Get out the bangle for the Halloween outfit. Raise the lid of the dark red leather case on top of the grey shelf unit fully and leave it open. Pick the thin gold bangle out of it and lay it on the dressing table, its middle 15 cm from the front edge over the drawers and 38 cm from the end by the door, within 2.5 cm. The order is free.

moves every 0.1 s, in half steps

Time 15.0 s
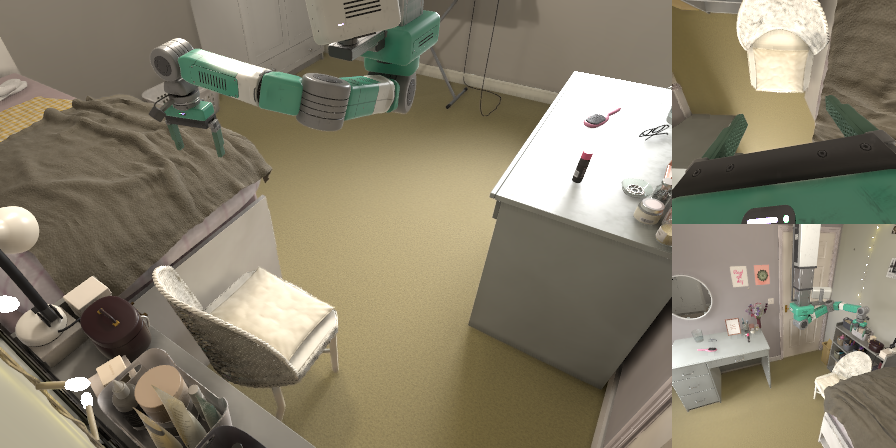C542 R407649486500600499406500534110e487605458

hold
B504500504
B514500514
B529500527
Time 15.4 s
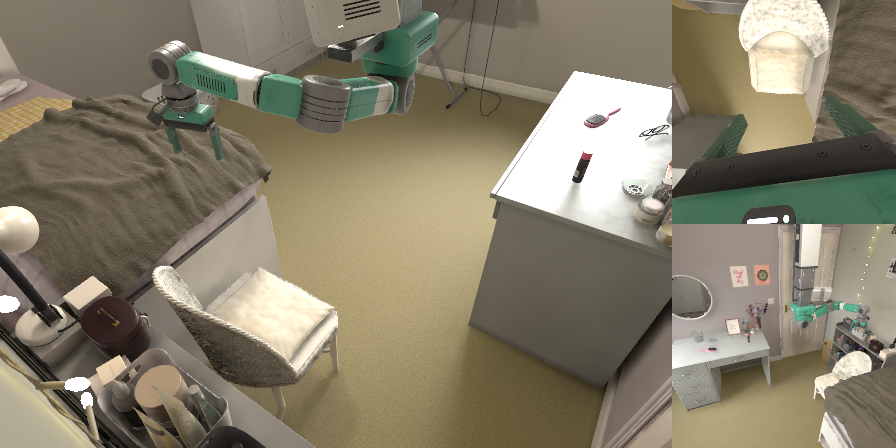C542 R406649480500600499405500532110e487605456

B542499540
B553498550
B560496556
B562493558
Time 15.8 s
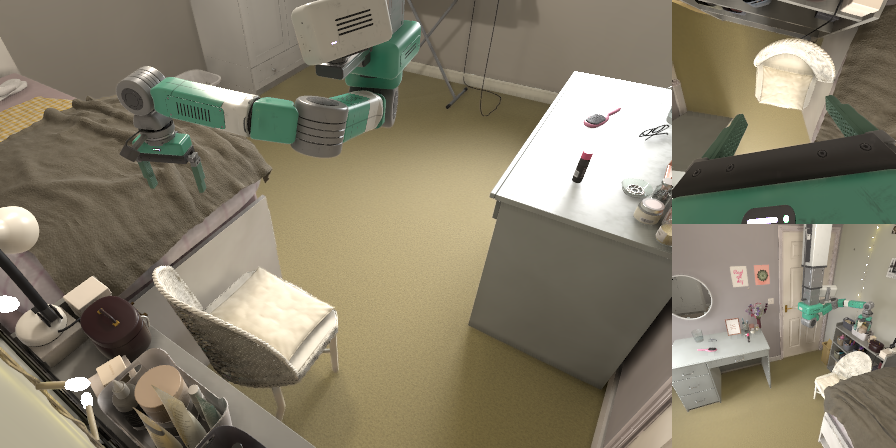C542 R401649443500600499401500517110e486605434

B560490558
B553489552
B544490543
B532491533
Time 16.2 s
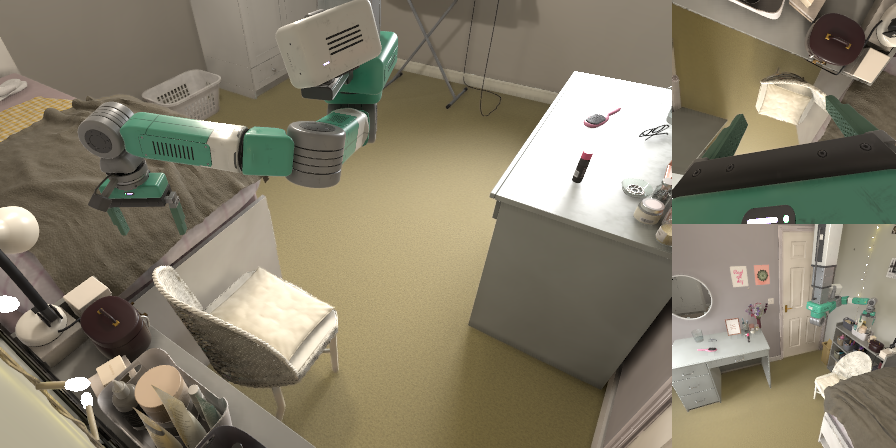C542 R399649412500600499400500504110e484605411

B519494520
hold
hold
hold
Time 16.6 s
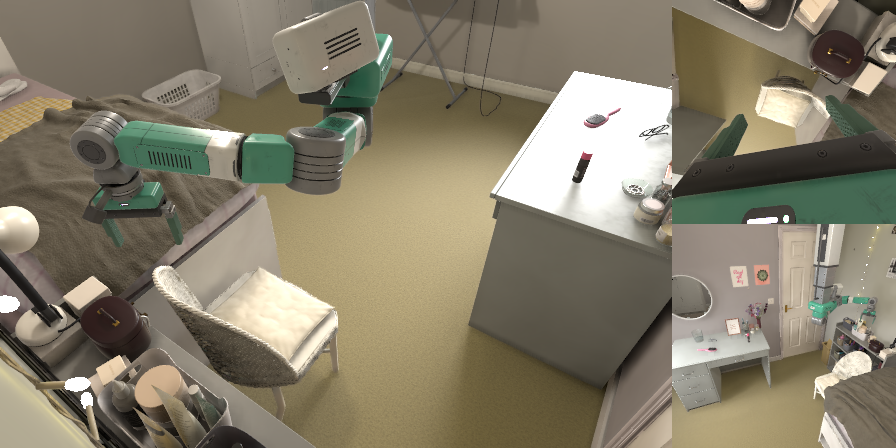C542 R399649405500600499400500501110e484605406

hold
hold
R500508500496504502460
R502516501491510503460
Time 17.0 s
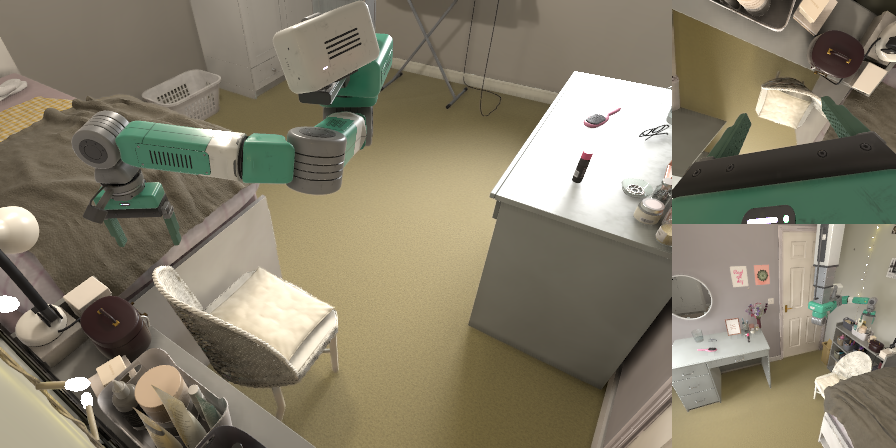C542 R399650405499600497400499502089e485605406

R503528502484516506460
R503536502479520510460
R503542502475524512460
R503544502475526512462e533506494
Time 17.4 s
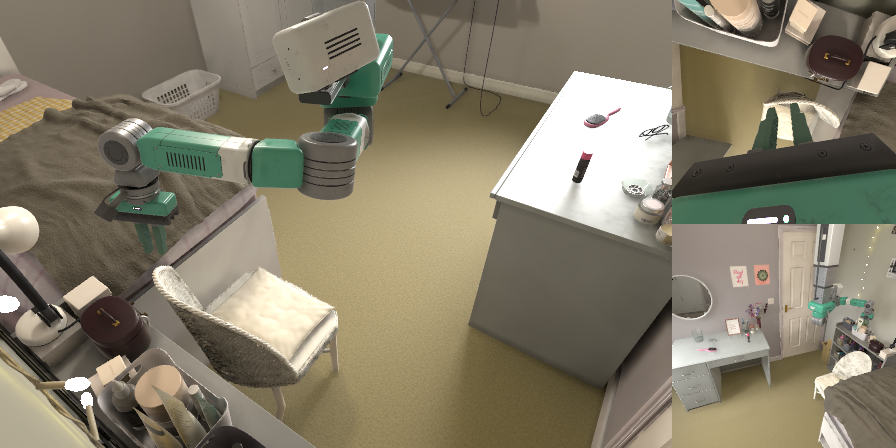C542 R400657405491598483402494517008e489607405

R502546504472526512500
R503546502472526512500
R502544504472528512500
R502544504473526511500
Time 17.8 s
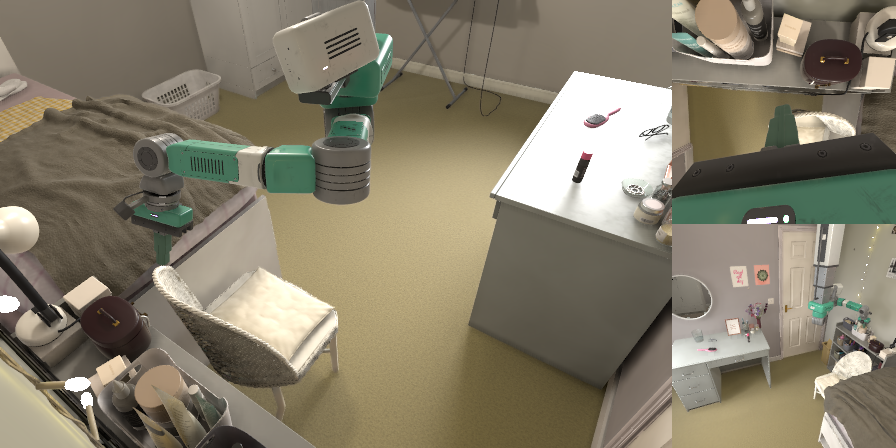C542 R400665406481593469406492534000e496609404

R501544506473526511500
R501544506474526513500
R502542504474528513500
R501542506472528512500e525516495
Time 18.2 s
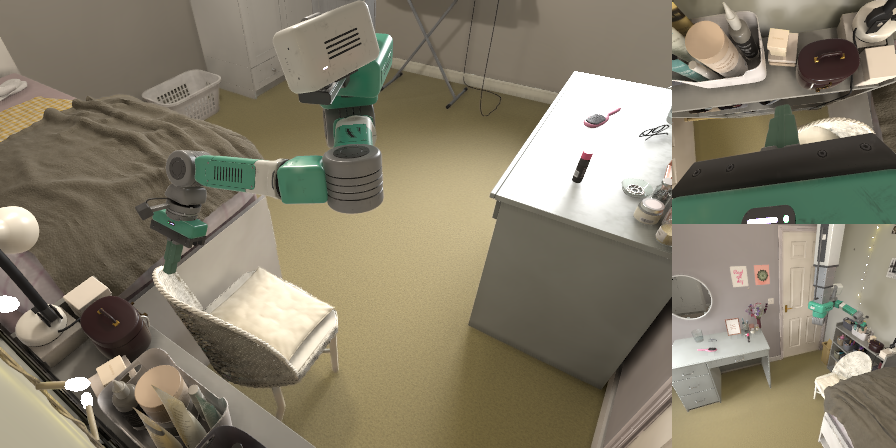C542 R400675407465583456416492554000e501613402

R501544506473526511500e519518496
R502544508473526511500
R503538507475524512500
R501532506478522511500
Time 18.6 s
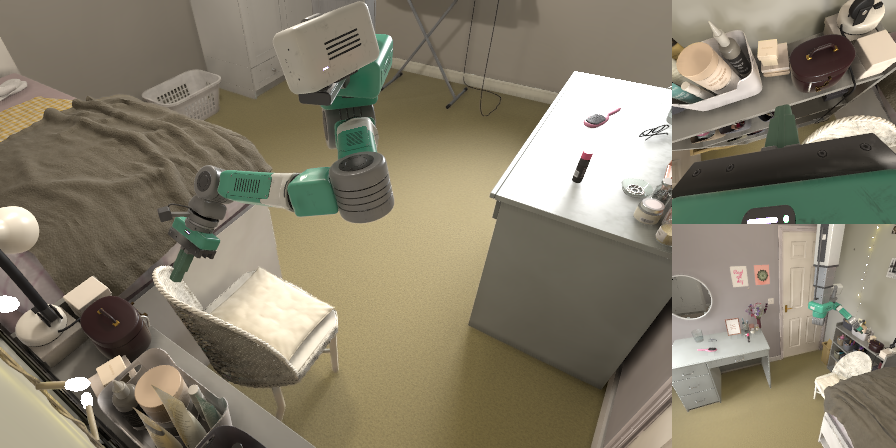C542 R401683408450571450427497569000e504617401

R501526506484518509500
R501518503489512505500
R501508503493506503500
R500504500
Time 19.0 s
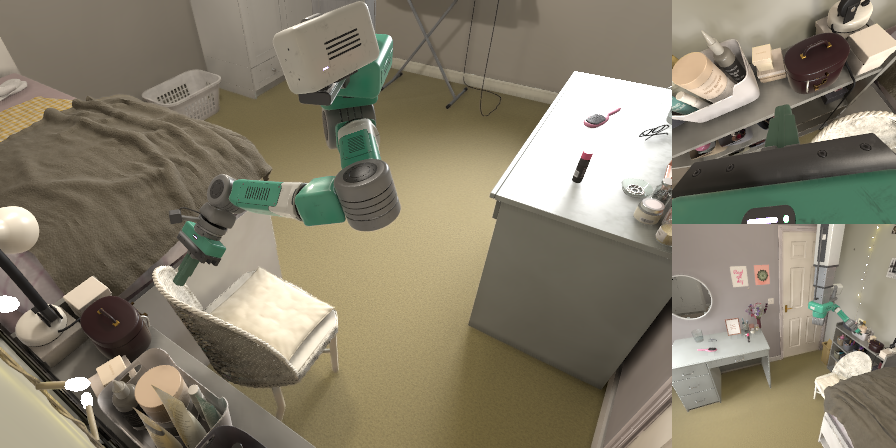C542 R401686409444566449433500574000e507621401

hold
hold
hold
R487508505501498498500
R472520510501494498500
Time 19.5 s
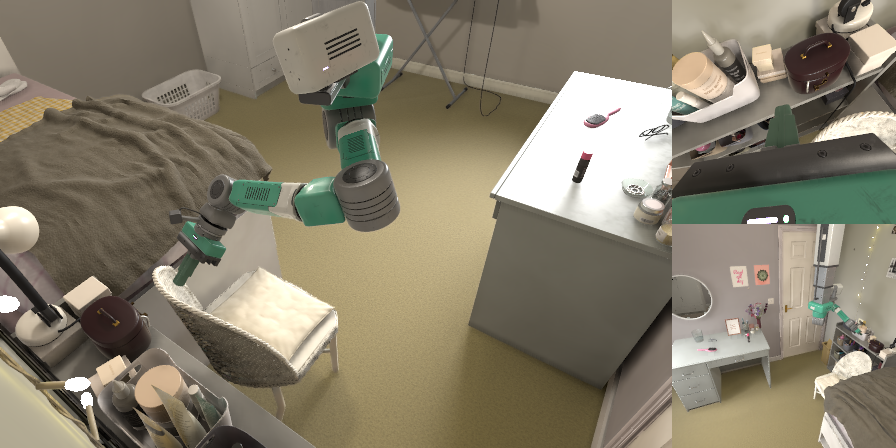C542 R401686409444566449432500574000e506622401

R451534515504490498500
R441544518505486496500
R428552523505484496500
R421554526505484496500
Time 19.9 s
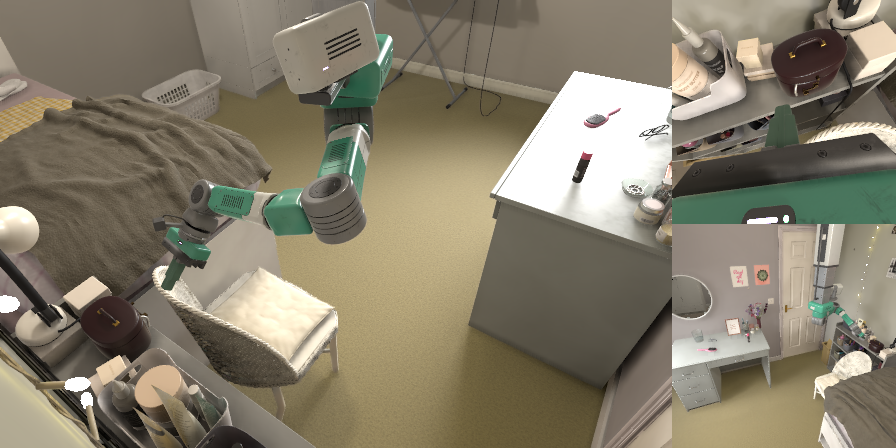C542 R389695412451569446426500567000e489629401

R425552524505484496500
R438546520503486495500
R453536516503490495500
R468524512504492498500
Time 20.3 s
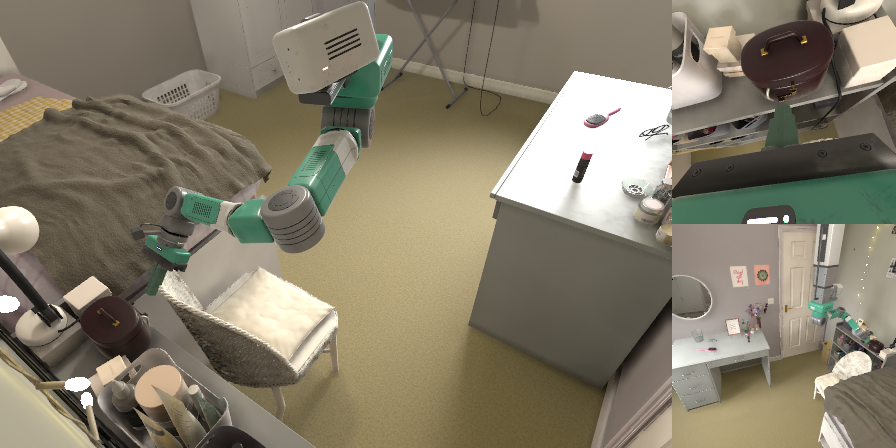C542 R376704417458572444420500560000e471637405

R483512503
R493504503
hold
hold
